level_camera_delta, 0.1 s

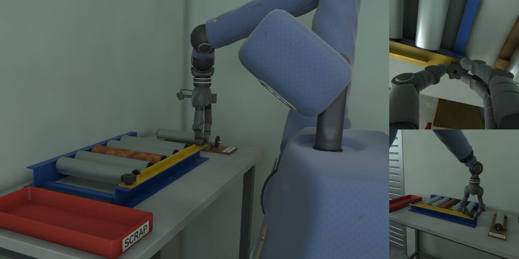R 31 335 1418, 1 100 0, 20 0 98, 23, tips 0 -25 176, 15 20 177, -15 22 177. Base. Camera 416, 1 21 98, 100 -3 0

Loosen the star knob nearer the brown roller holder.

R501500501500502500502t500498500i500502500m500502500 B500500500
